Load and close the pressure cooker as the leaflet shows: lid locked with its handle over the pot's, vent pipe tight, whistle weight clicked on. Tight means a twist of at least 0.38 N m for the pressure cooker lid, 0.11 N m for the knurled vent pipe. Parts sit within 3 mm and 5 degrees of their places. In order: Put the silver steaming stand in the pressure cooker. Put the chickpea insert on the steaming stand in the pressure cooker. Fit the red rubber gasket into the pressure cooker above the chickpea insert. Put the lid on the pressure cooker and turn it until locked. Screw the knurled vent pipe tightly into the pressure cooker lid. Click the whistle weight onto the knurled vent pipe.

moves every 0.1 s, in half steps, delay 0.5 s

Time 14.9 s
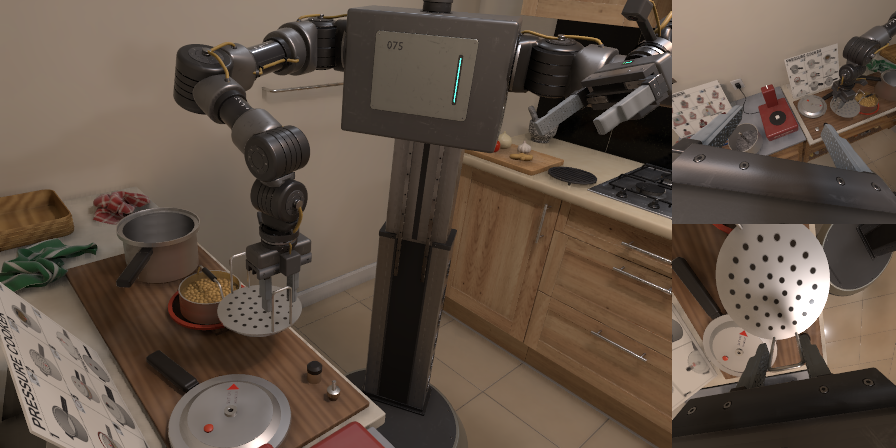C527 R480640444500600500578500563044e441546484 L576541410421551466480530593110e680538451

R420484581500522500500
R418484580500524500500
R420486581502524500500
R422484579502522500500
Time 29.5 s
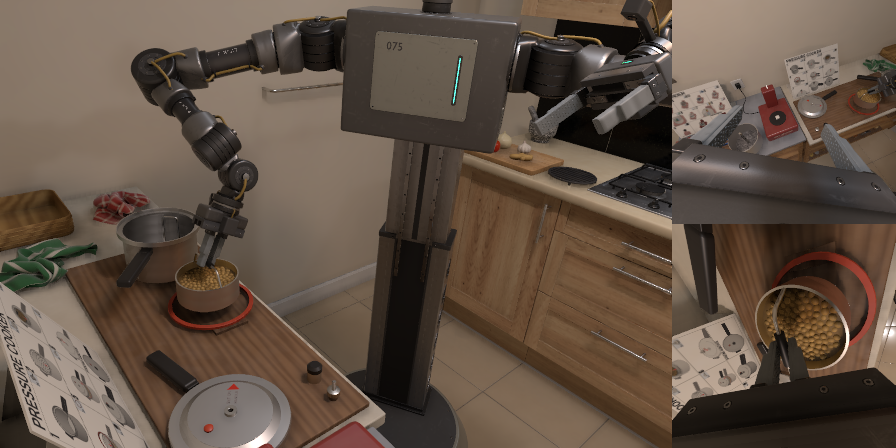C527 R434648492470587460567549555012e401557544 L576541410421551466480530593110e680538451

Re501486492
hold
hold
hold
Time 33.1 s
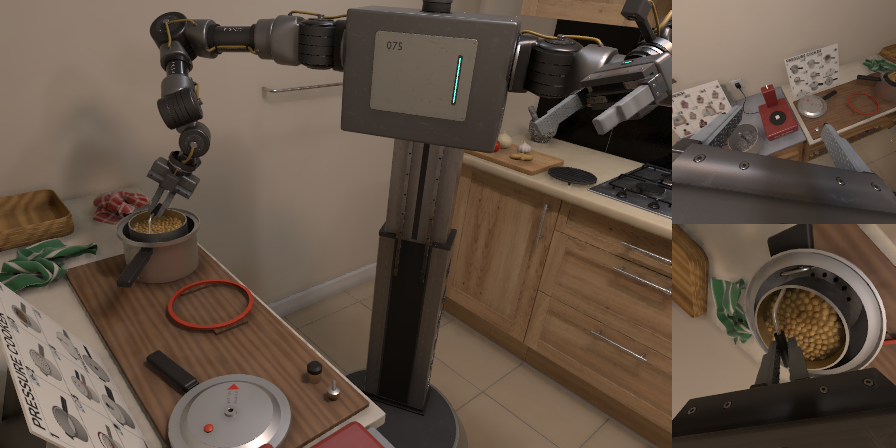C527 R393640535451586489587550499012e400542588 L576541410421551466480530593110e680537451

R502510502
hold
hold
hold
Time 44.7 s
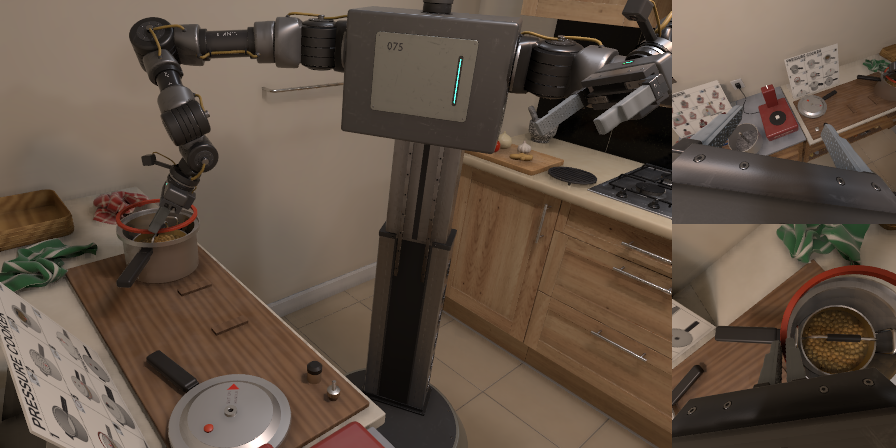C527 R399640513449585486476502597008e397543556 L576541410421551466480530593110e680538451

hold
hold
hold
hold
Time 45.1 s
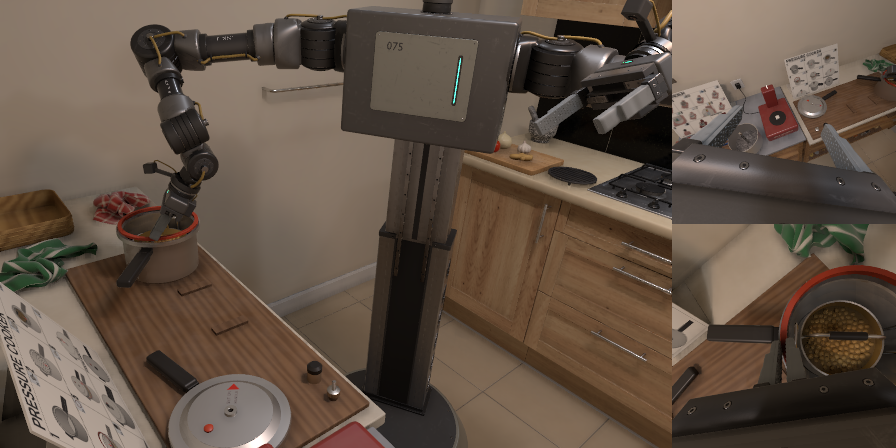C527 R399645513449585486477503597008e398547557 L576541410421551466480530593110e680538451

R500504502502500500515
R500504502502500500511
hold
hold
hold
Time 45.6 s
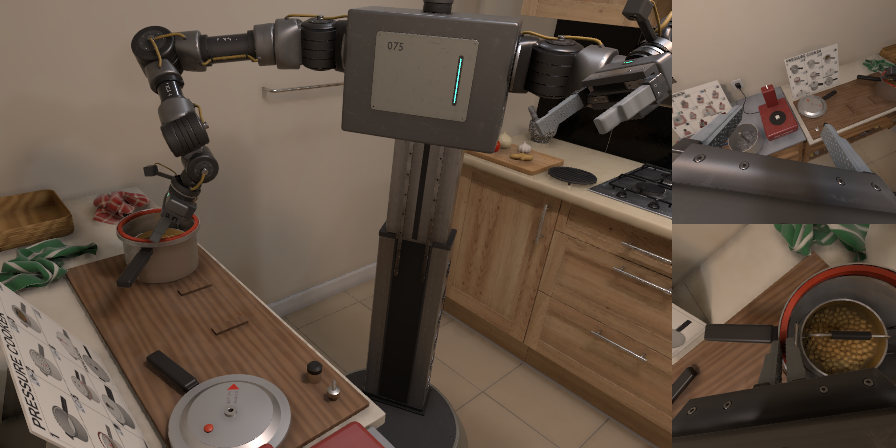C527 R399647513449585485477503597008e398548557 L577541410421551466480530593110e680538451

hold
hold
hold
R509482496500498498505
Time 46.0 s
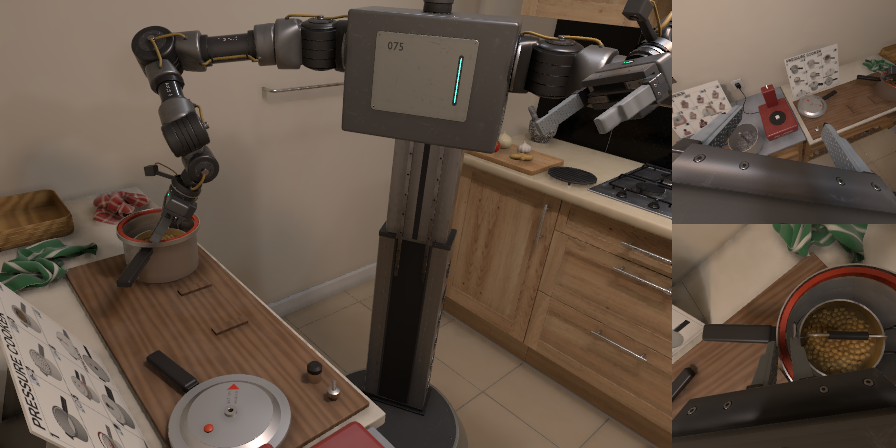C527 R399647514448584486477502597018e398548557 L577540411421551466480530593110e680538451

R519462487500494498507
R527460464505484495500
R535474444510474492507
R532492437512466490500
R527504442512464490503
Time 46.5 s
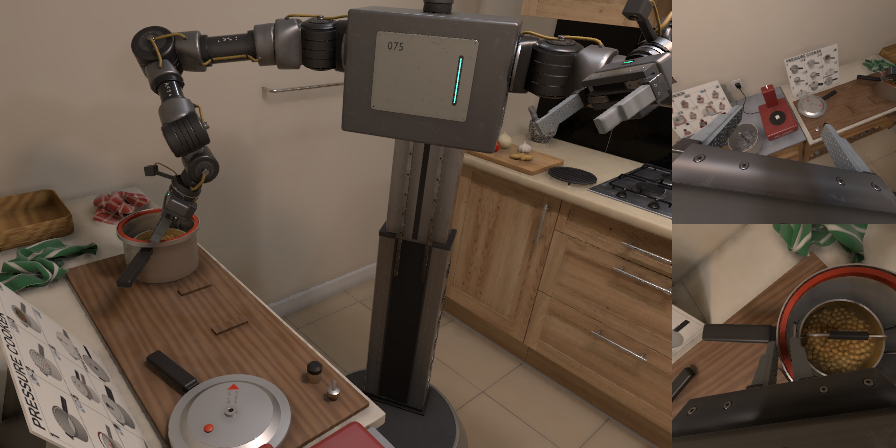C527 R399646514448585486477502597018e398548557 L577540411421551466480530593110e680538451

R519510451510462490500
R519512453510460490503
R519514455508460489500e504498491
R521514453508460491500
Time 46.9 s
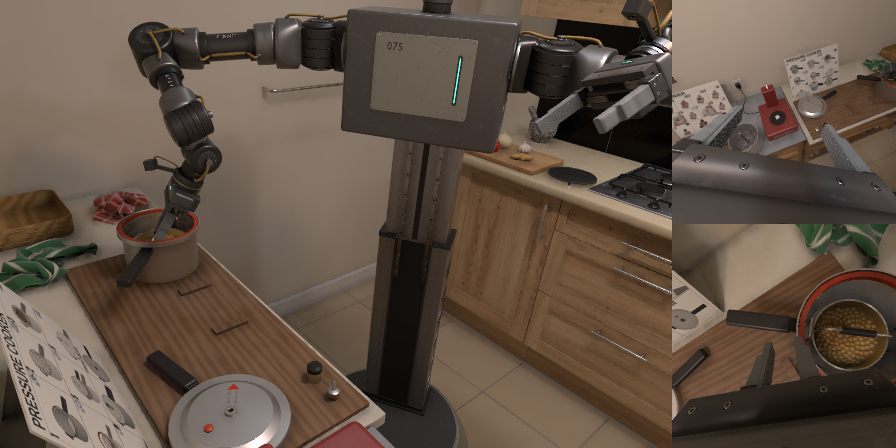C527 R405640506454587483465499593028e398545553 L577540410421551466480530593110e680538451

R521512453506460491500
R521512453504460491505
R519514453504460491500
R519514453503460493503
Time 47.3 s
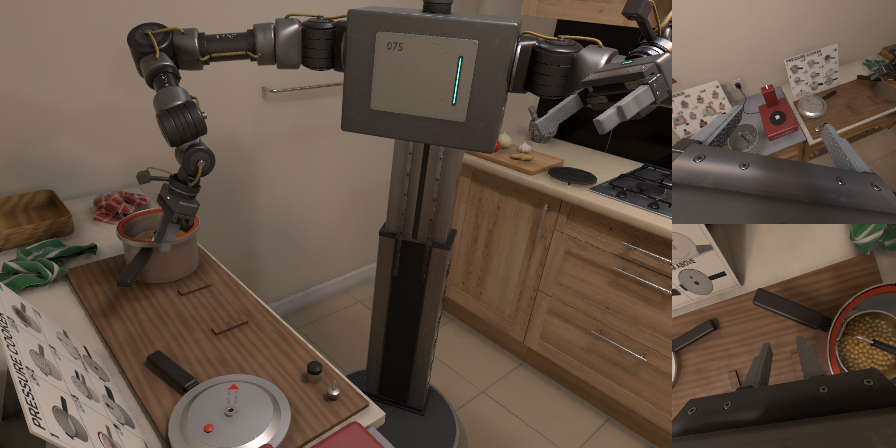C527 R409642495465591480441496581034e398545550 L576540410421551466480530593110e680538451

R519514455501460492500
R521514455500460492503
R521514453500458492500
R519512453497458493503e507502475
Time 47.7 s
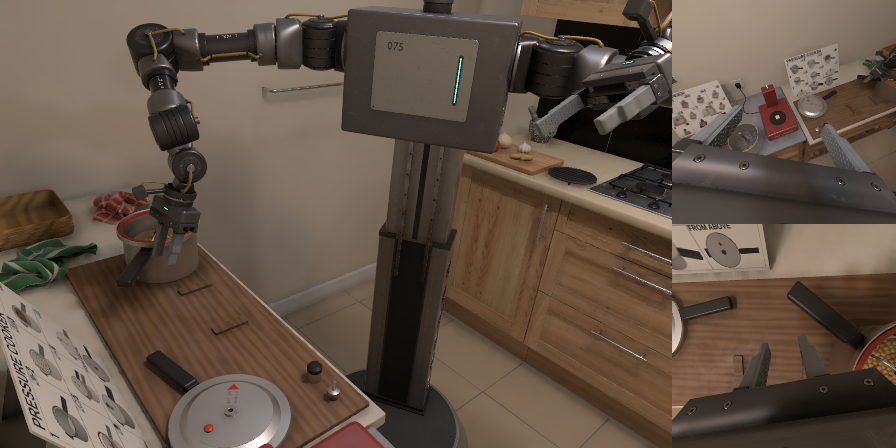C527 R413645486477594476421497561039e399545547 L577541410421551466480530593110e680538451

R519512453497460493500
R519512455495460495500
R521512453495460495500
R521512453493460495504
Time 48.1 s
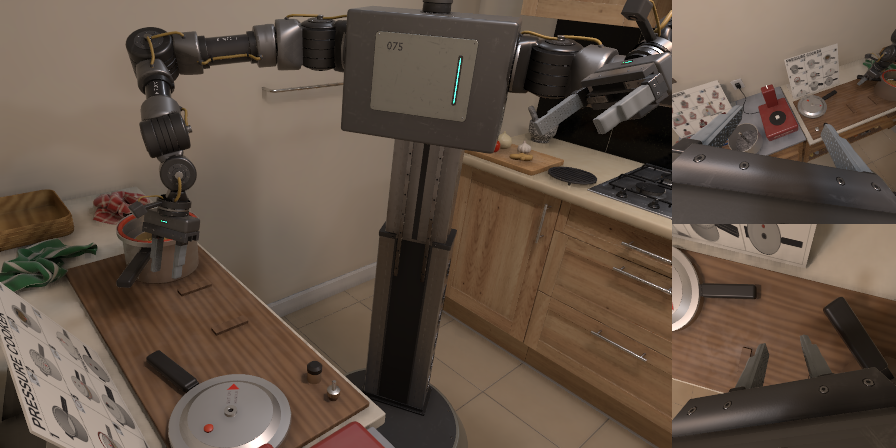C527 R416648478488595473409500540045e400547543 L576541410421551466480530593110e680538451

R521512453493460495500
R519514455491460494500
R519512455491460494500
R519512455489462494500
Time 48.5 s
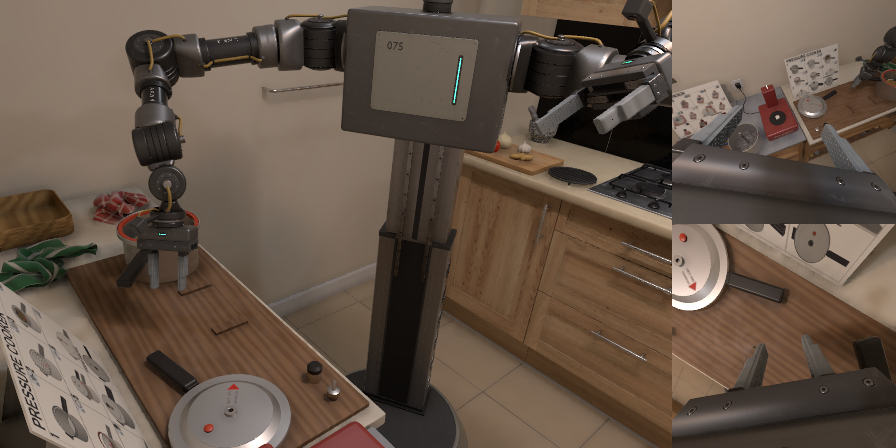C527 R421651467502595469401505509048e401548537 L576541410421551466480530593110e680538451

R521512453487460495500
R519512455487462495500
R519510455486462497500
R519510455484462497500
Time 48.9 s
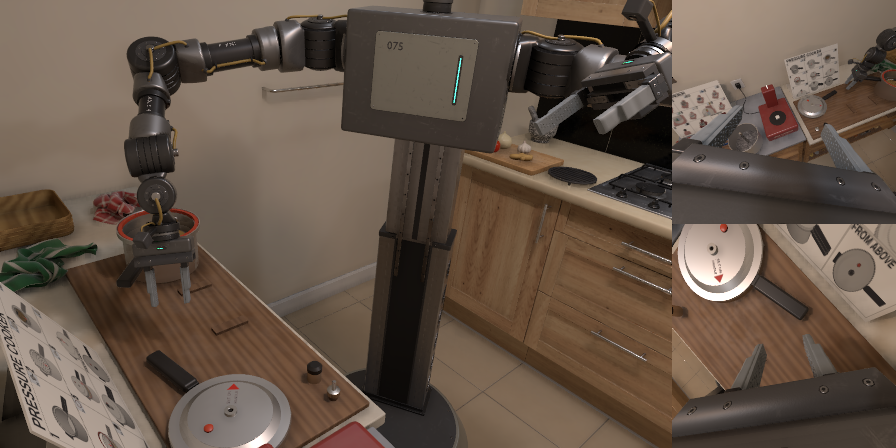C527 R425653458515593466402509481052e404551531 L577541410421551466480530593110e680538451

R521512453482462497500
R521514453482464497500
R522518449482466497500
R525526444482468497500
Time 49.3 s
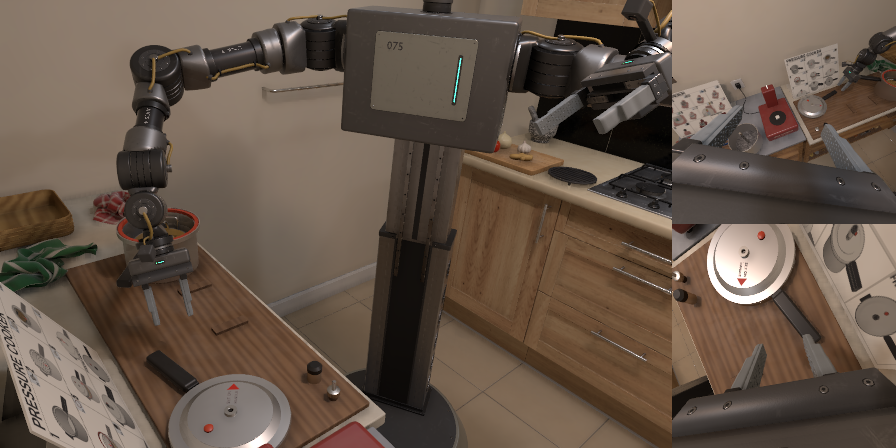C527 R428655449526590465410509458052e407554524 L576541410421551466480530593110e680538451

R524532450486476497500
R519534463492486499500
R510524481
R503508494
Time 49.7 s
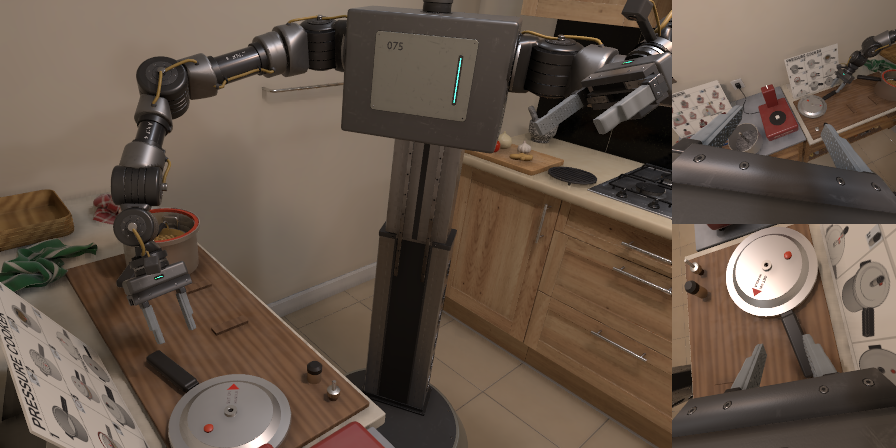C527 R433658439539585463426505433052e413558516 L576541410421551466480530593110e680538451

R500500502
hold
hold
R505520497
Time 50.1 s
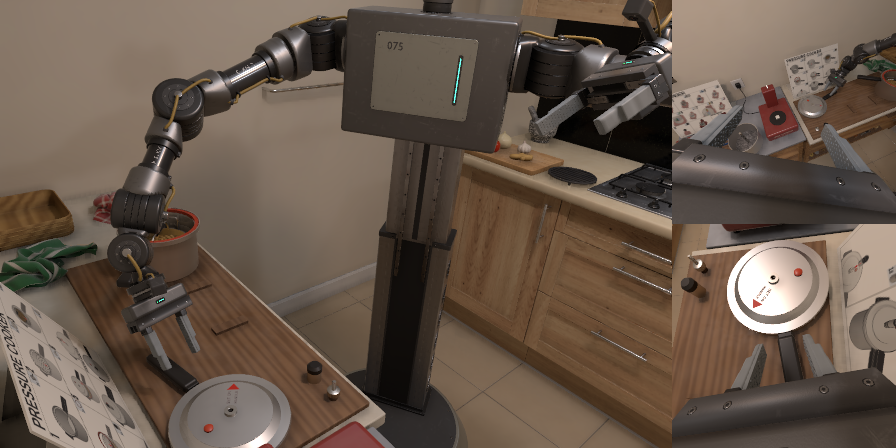C527 R437664430546581463437500422052e422567506 L577541410421551466480530593110e680537451

R509540494
R514554492
R514550490
R512542492
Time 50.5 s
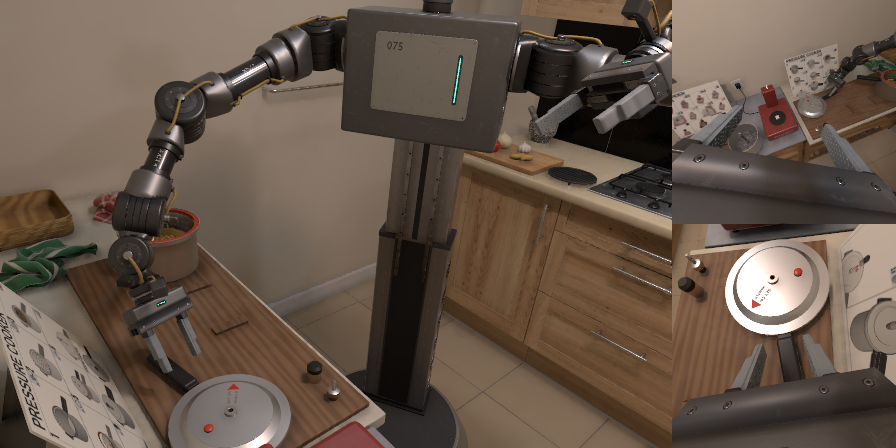C527 R437665430546581463437500422052e423568506 L576540411421551466480530593110e680538451

R507532493
R503518496
hold
hold
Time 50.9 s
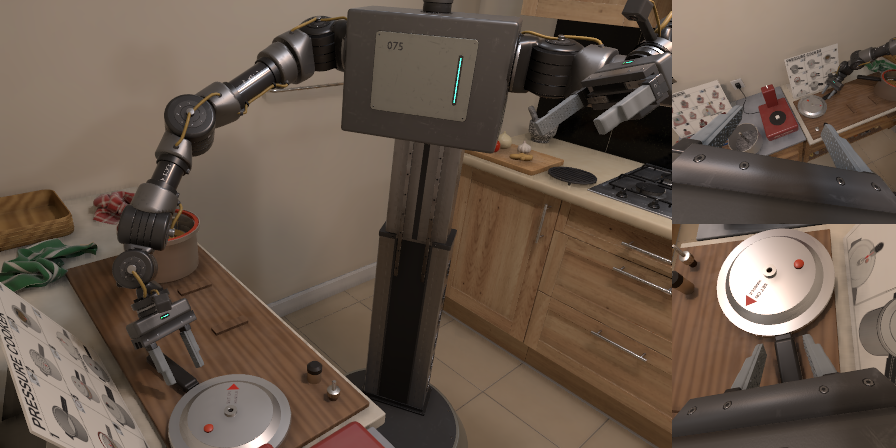C527 R439672429546581463437500422052e428574503 L577541410421551466480530593110e680538451

hold
R500502500500500500460
R500502500500500502460
R500502500500502502460
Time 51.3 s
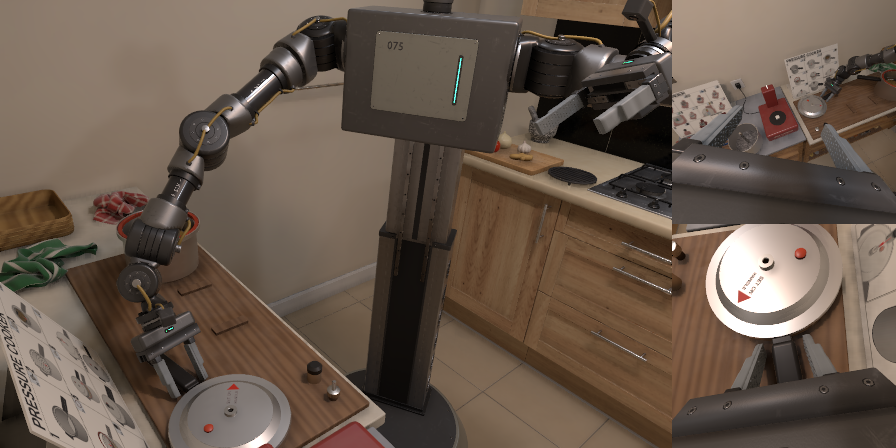C527 R440678428546581463437500422052e435581501 L577540410421551466480530593110e680537451

R500502498500502502460
R498502498500500500466
R500502498
hold
hold
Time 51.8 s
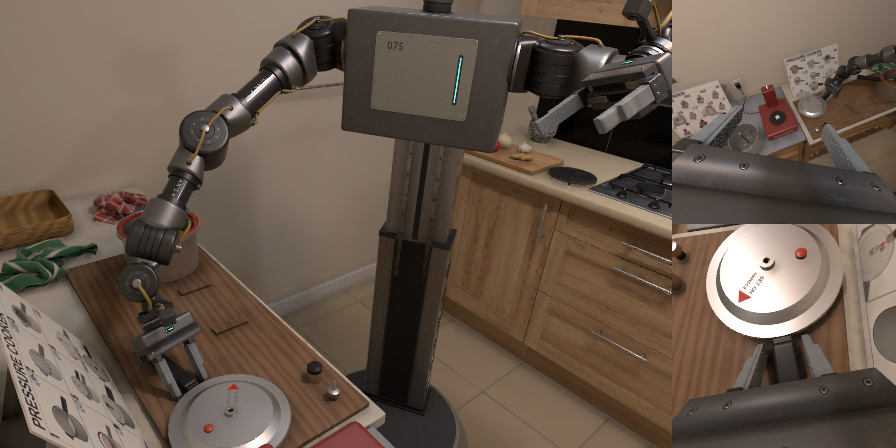C527 R441678428546581463437500422041e435581501 L577540411421551466480530593110e680538451

R500492498
R500480498
R500462498
R500448500
R500436500
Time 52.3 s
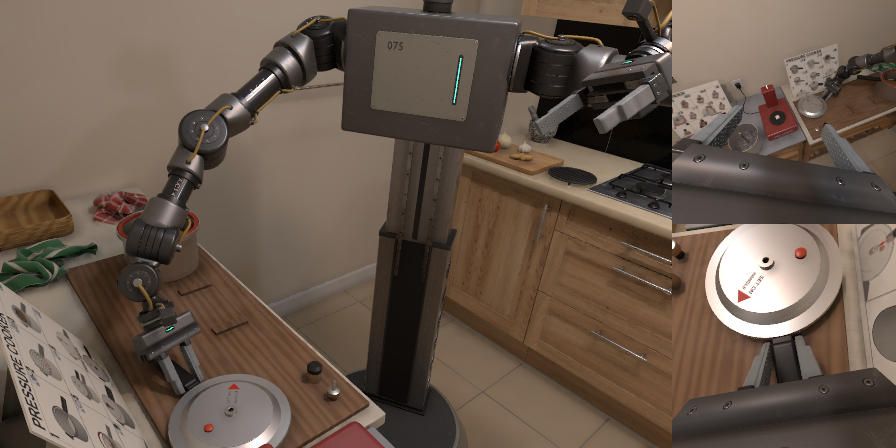C527 R440678428545581463437500422032e435580501 L577540411421551466480530593110e680538451

R502432502
R502442502
R500458500
R500476500
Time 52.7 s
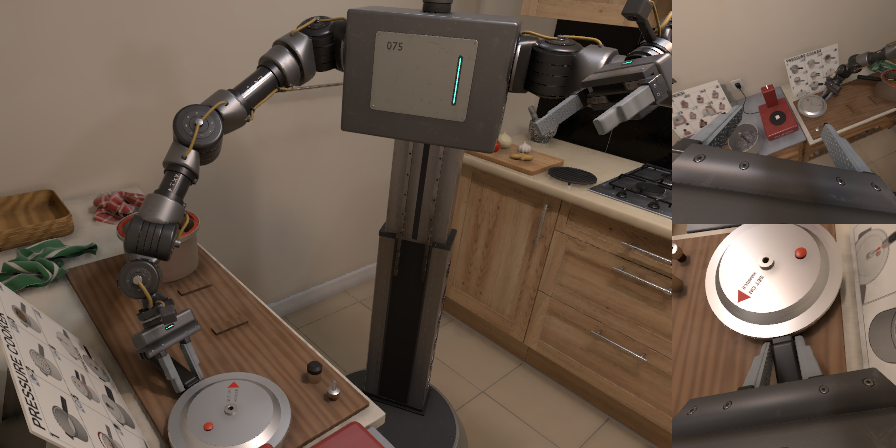C527 R440675427545582464437500422032e432576501 L576541410421551466480530593110e680538451

hold
hold
hold
R500492510498506498500
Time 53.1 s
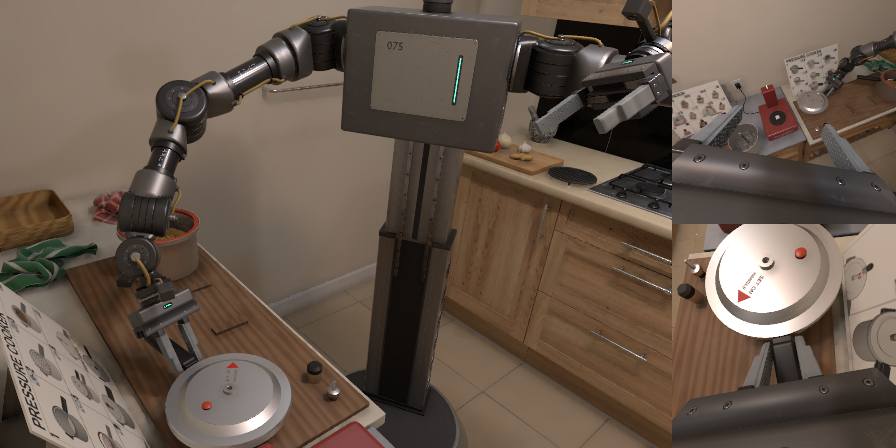C527 R440664428544582463437500422032e424566504 L576540410421551466480530593110e680538451

R500486522498514498500
R499480536500524500500
R501476547500528500500
R504470554502532500500
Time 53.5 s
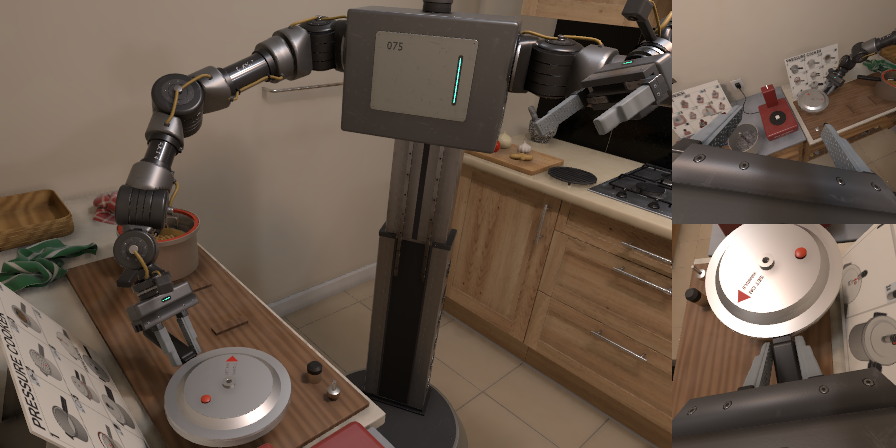C527 R440661428545582464437500422032e423564504 L576541410421551466480530593110e680538451

R505468558502534500500e456472561
R508466554502536500500
R508468554502538498500
R508468552504538499500
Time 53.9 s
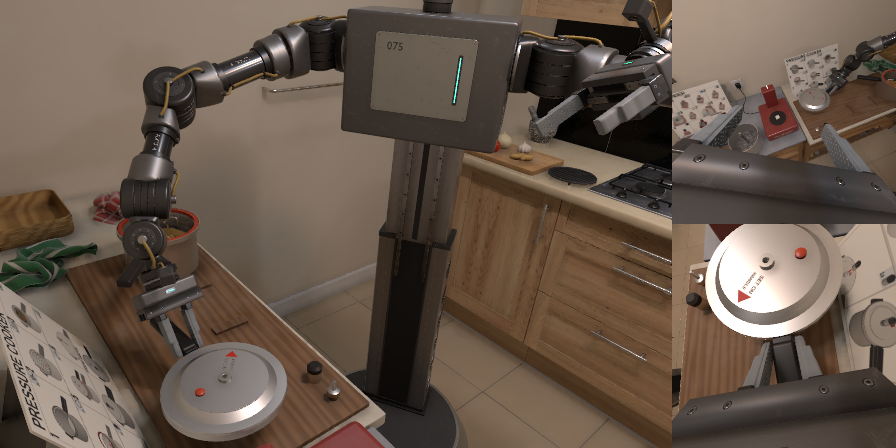C527 R440659432539582459428500431032e417562510 L576541410421551466480530593110e680538451

R508470552504538499500
R511470549504536501500
R512470547504536501500
R513470541504536501500
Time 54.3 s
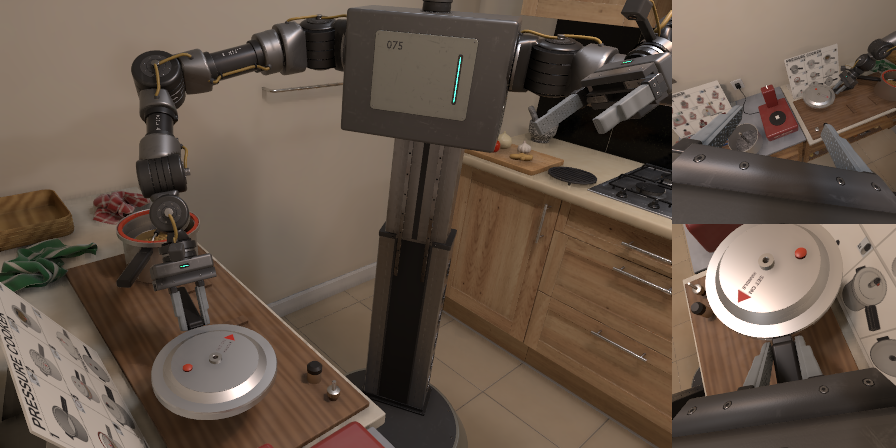C527 R441653443526584452413499451032e408556523 L576540410421551466480530593110e680537451

R511472541504538499500
R513472539502538498500
R511472537502538498500
R512474535504538499500e511480463
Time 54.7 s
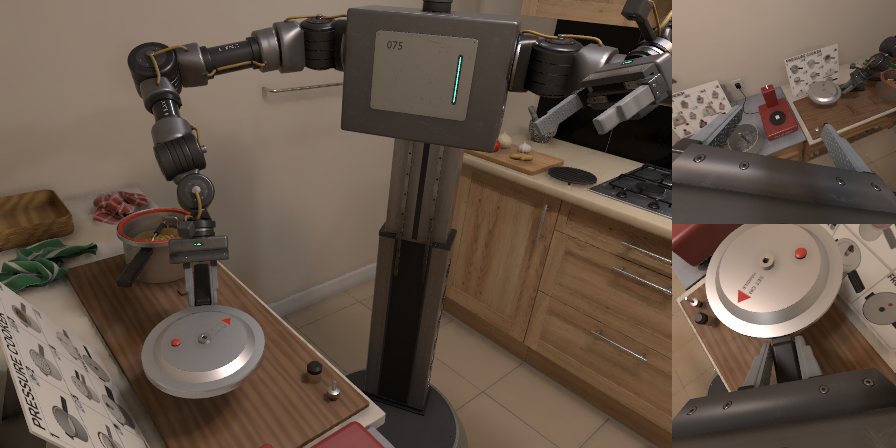C527 R443647453512586450403500478032e404553531 L576541410421551466480530593110e680537451

R511474530504538499500e515474452
R509476528504538499500e520474449 Le498500498
R509476526504536499500e526474448
R507476526504538499500e531474441 Le507490503
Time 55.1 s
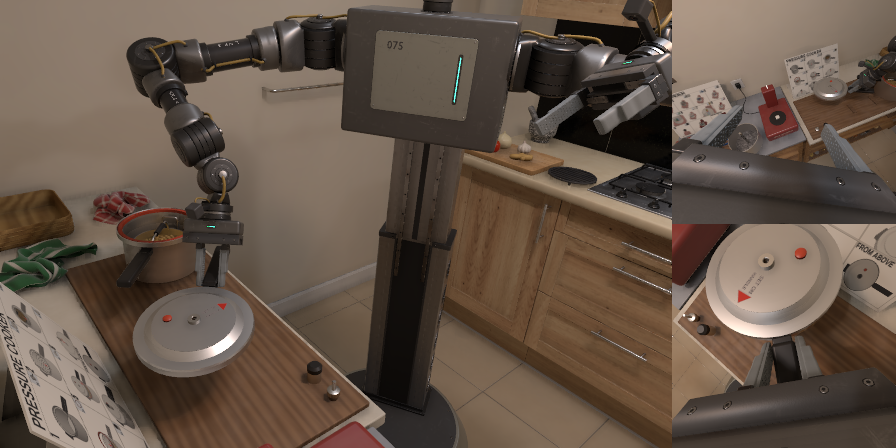C527 R445642462498587451400501505032e403551533 L576541410421551466480530593110e680537451

R505482529504538499500e534480437
R504478523502538500500e538476438 Le502494502
R502484523502538500500e543468435
R501482518502538500500e545456435
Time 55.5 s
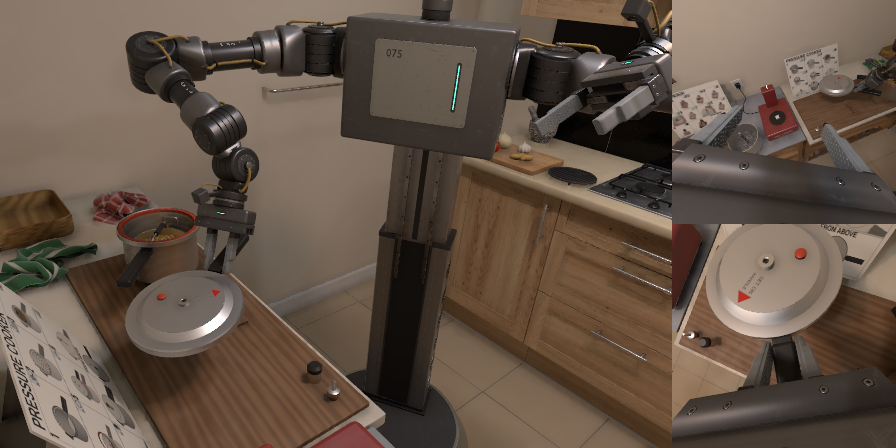C527 R446637468486589457406501533032e405547525 L576540410421551466480530593110e679539450

R498486522502540500500e548452438 Le502498498
R496488520500538500500e545454443
R492492521500538500500e541468453 Le496506497
R490494521500538500500e540468461
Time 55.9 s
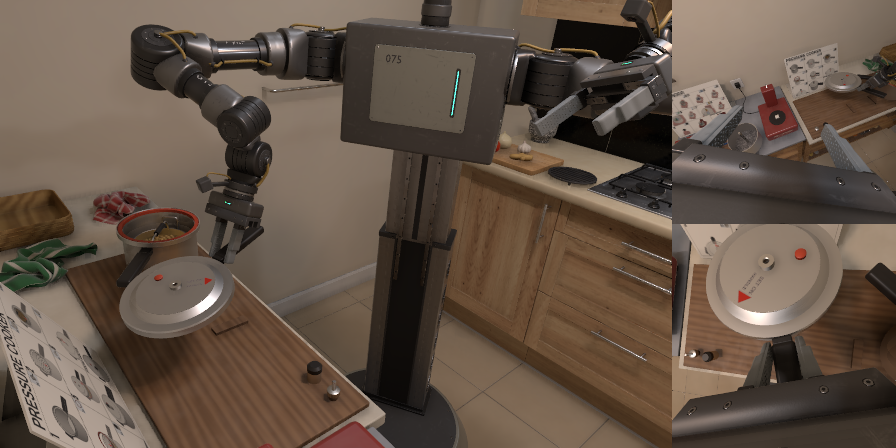C527 R447634473477590463416501554032e411542514 L576541411421551466480530593110e679539450

R488494520500540500500e539474465
R485494517500540502500
R485496517500538502500
R484500519500538502500
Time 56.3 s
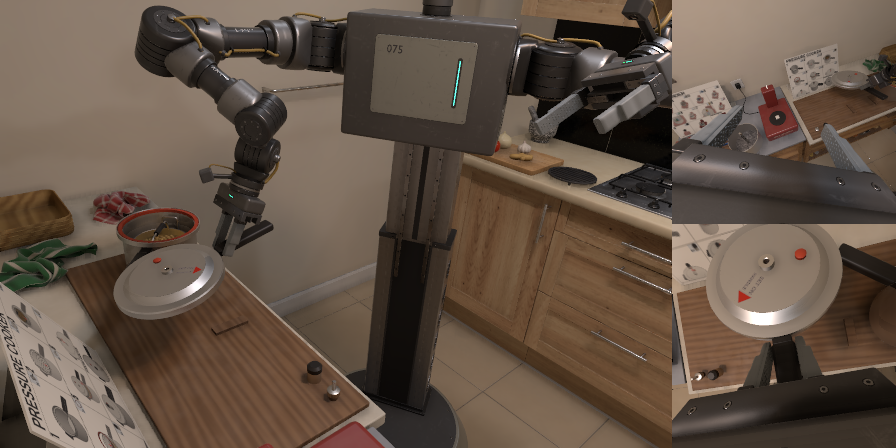C527 R447631477468591473437501578032e420533502 L576540410421551466480530593110e680537451

R480500521499538504500
R478500522499538504500
R476502522499538506500
R473504523501538506500e512500492
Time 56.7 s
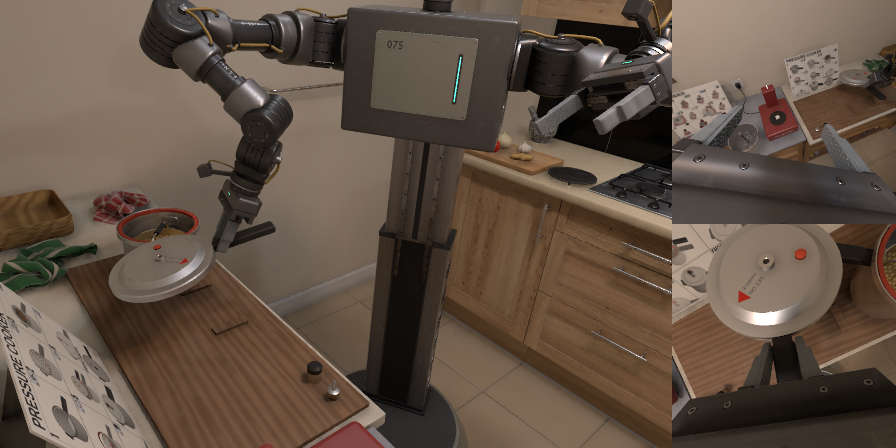C527 R444631481462591484462500592032e426528497 L576541410421551466480530593110e680538451

R471504525501538506500e519488487
R466504528500540508500e512488492
R464504530500540508500
R461508533502538509500
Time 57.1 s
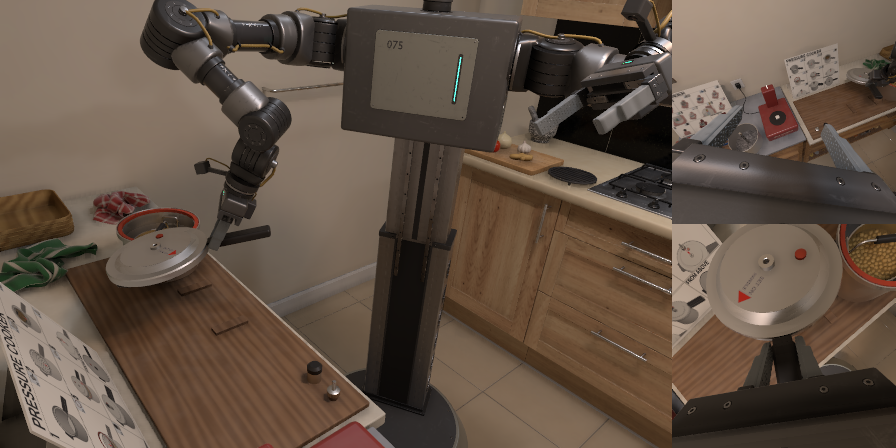C527 R440631485458591495488500599032e426528496 L576541410421551466480530593110e680538451

R456510537502538509500
R454512540504538511500
R453512544506538513500
R452514548506536513500
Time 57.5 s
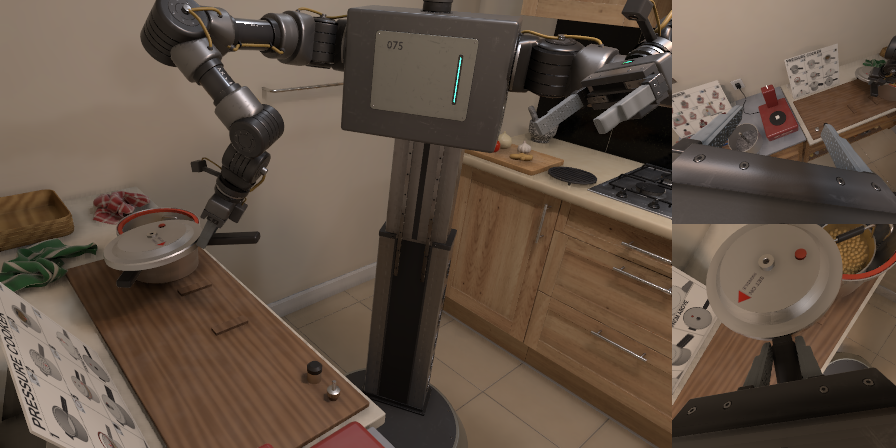C527 R434633490455589508517500599032e427527495 L576541410421551466480530593110e680538450

R452514550506536511500
R452512550506532509500
R457512547506528509500
R465510536507520507500e492510509
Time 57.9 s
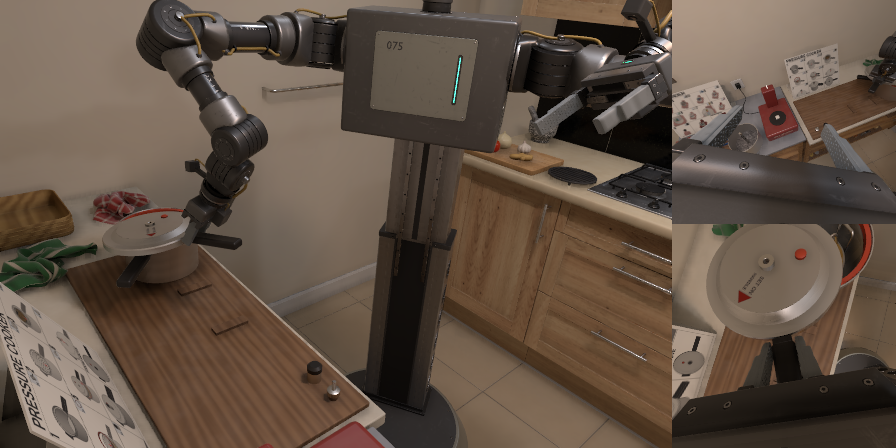C527 R426635496454587520540500592032e423530499 L576541410421551466480530593110e680538450

R477506526505514507500
R489500514503508505500
hold
hold
